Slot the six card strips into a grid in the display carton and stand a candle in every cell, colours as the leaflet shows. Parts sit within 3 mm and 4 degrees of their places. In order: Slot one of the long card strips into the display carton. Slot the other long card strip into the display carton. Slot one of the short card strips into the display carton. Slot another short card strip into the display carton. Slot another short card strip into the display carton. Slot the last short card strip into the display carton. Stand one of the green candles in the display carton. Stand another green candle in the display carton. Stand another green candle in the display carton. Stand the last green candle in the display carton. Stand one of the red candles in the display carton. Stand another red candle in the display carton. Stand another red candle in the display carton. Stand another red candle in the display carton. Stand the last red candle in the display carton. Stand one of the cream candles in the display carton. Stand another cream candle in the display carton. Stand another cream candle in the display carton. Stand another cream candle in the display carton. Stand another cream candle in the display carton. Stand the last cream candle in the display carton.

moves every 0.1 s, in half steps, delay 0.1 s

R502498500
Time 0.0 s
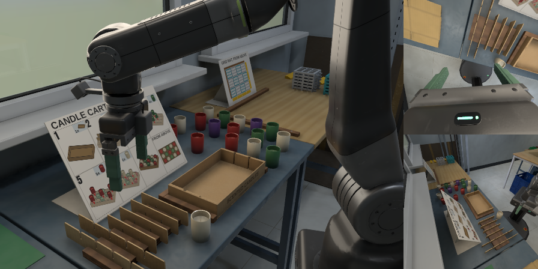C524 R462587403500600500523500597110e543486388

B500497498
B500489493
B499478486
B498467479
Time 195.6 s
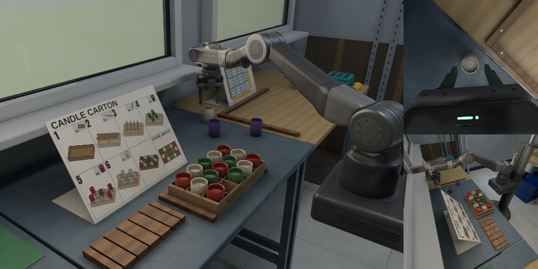C524 R504633633499600508598500518064e548555549

hold
hold
R501498496
R499498494
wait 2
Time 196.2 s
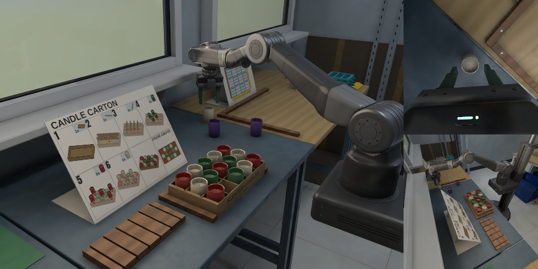C524 R504633633499600508598500518064e548554548

hold
R500508498
R500520498
R498532498
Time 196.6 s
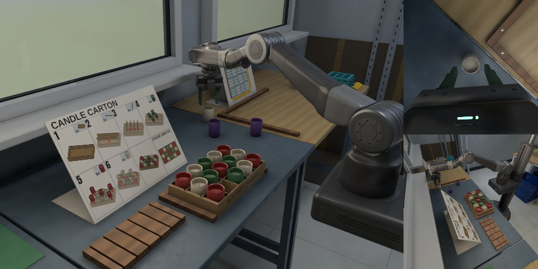C524 R503635633499600508598500518064e547555549

R498538498
R500532498502500502500
R501518496
hold
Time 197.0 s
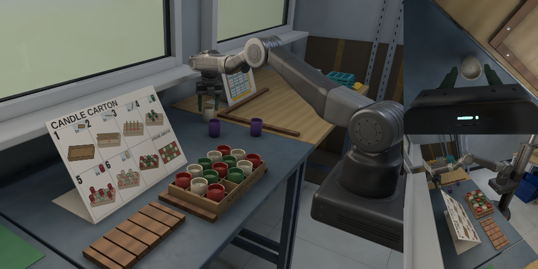C524 R503642633498600509598501518064e547558549

R500500498
R500498498500500500477
hold
hold
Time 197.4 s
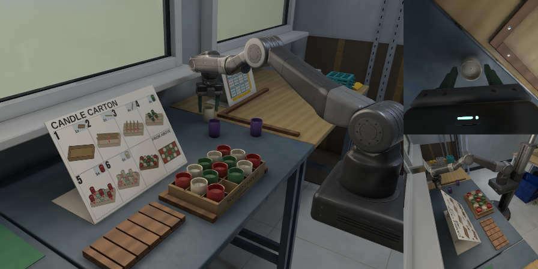C524 R503642633498600509598501518064e547558549

hold
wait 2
R500496498
R502482498
R502460498
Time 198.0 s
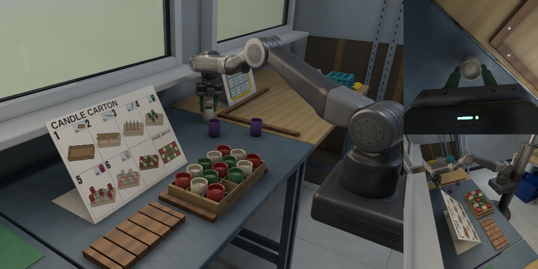C524 R503642633498600509598501518048e547558549

R501428496
R500408488
R505414456
R507432424
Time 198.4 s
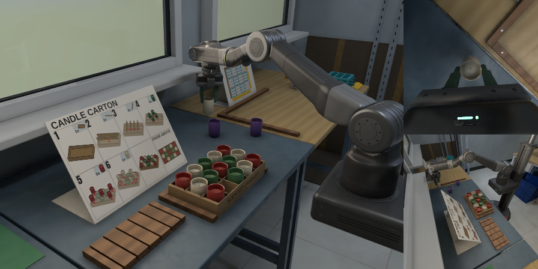C524 R503629633498600509598501518048e548551547

R507456402
R507478393
R508492389
R508496389
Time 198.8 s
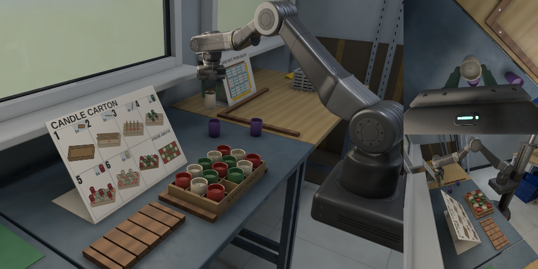C524 R505619613498600509598501518048e552528534

R508498387
R510500388
R510500390
R510500390
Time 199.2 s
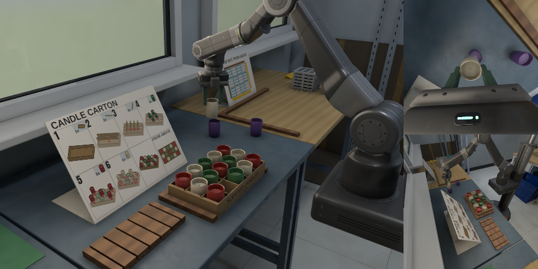C524 R506619589498600509598501518048e555513519

R508500389
R508500389
R510500390
R510500390
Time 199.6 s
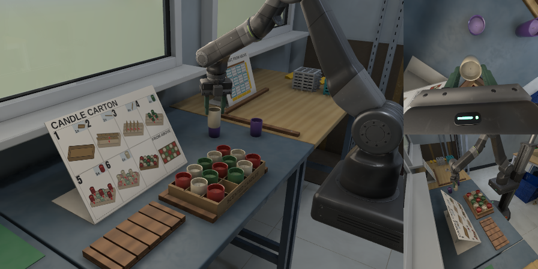C524 R508620565498600509598501518048e558504506

R510498390
R509498392
R509500392
R510502390
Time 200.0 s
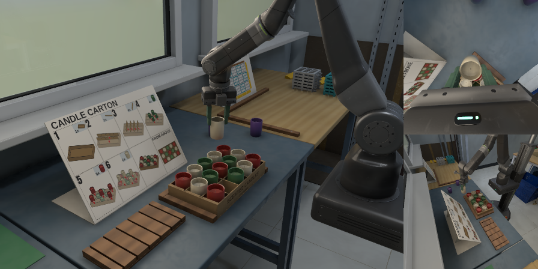C524 R509620541498600509598500518048e562497493

R510500390
R510500390
R507500391
R509500392
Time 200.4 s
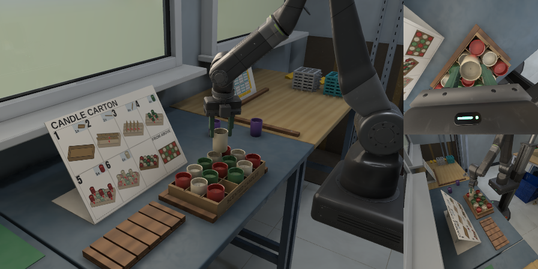C524 R511621514498600509598500518048e566492478

R510500390
R509500392
R509500404
R505500422
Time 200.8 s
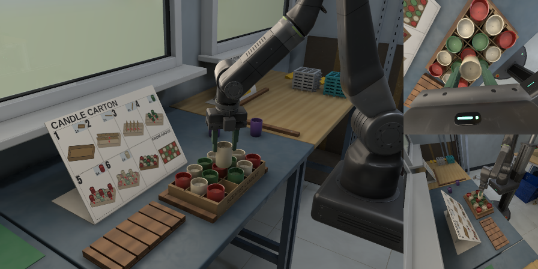C524 R513621493498600509598500518048e569490470

R505500446
R502500468
R501498486
R501498496
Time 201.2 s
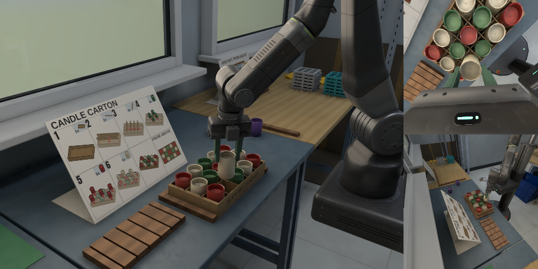C524 R514621480498600509598500518048e571490464

hold
hold
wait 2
R501500504
hold
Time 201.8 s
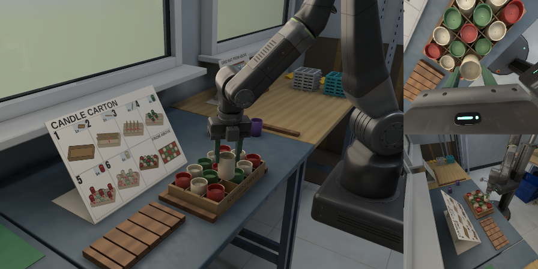C524 R514621479498600509598500518048e571490464

hold
hold
R502512500
R502526498
R502534498
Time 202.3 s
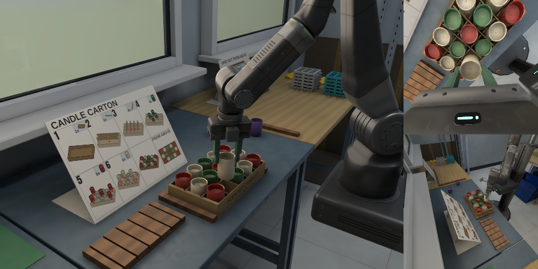C524 R514623479498600509598500518048e569490464

R504538499
R504540499
R502538500
R502540500
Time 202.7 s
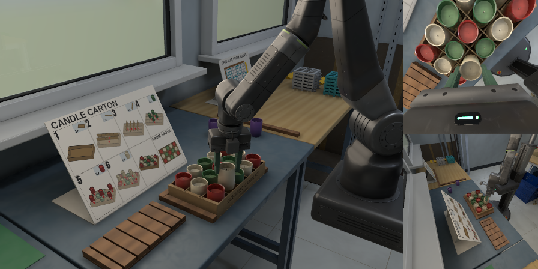C524 R514631479498600509598500518048e562494463

R502544500
R502534500
R502520500
R502508500
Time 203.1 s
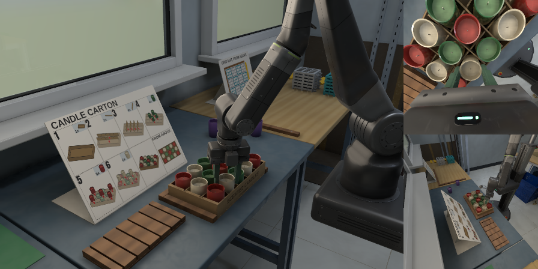C524 R514640479498600509598500518048e554499462

hold
hold
R502502502500502500516
hold
R502502500500500500500
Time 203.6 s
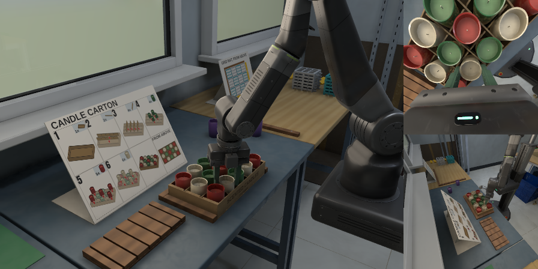C524 R514641479498600509598500518048e553500462

hold
hold
hold
R502490500
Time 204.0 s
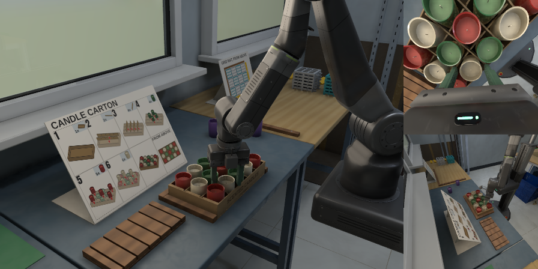C524 R514642479498600509598500518064e552500462

R502478502
R502458502
R502432502
R501414504498500500500
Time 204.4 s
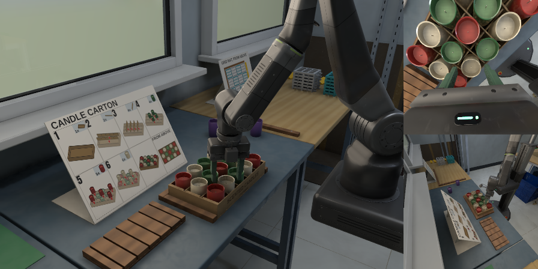C524 R514635479498600509598500518064e557497463

R500406508496500499500
R500404512494500499500
R499406514492500498500
R499416516493500496500
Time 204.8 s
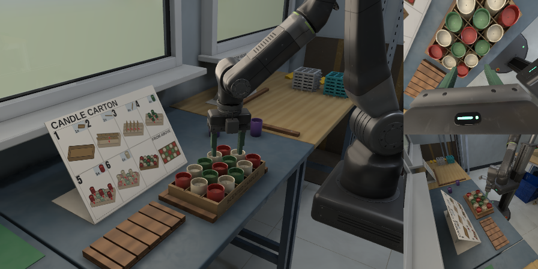C524 R513614481498600505598501518064e574489466

R499430516495500497500
R499448514494500499500
R500466508
R499480504
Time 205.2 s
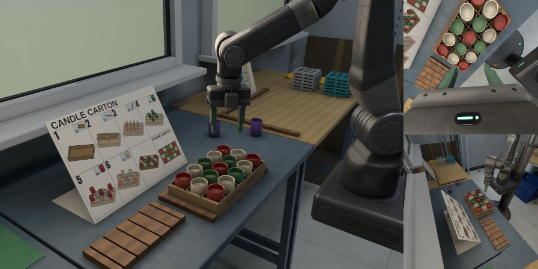C524 R513600484499600500598500518064e584485468

hold
hold
hold
hold
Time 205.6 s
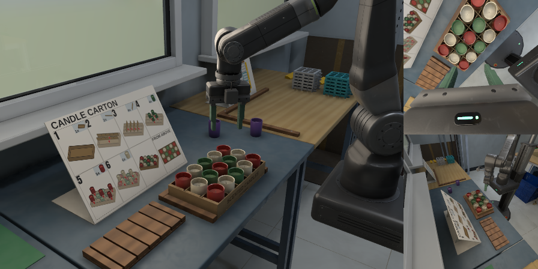C524 R513599484500600500598500518064e586485469

hold
hold
hold
hold
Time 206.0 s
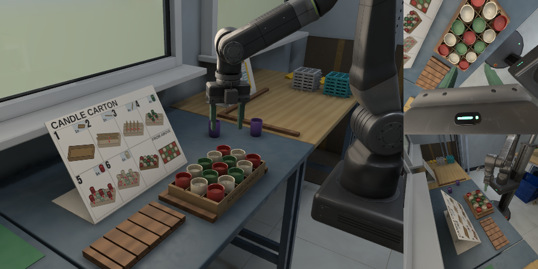C524 R513599484500600501598500518064e586485469

hold
hold
hold
hold
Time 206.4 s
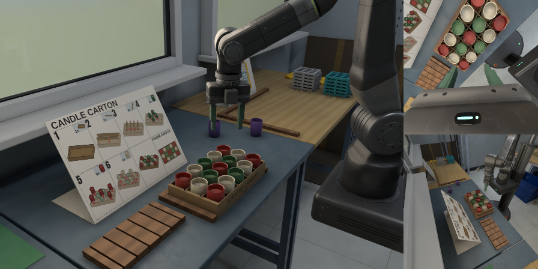C524 R513599484500600501598500518064e586485469

done
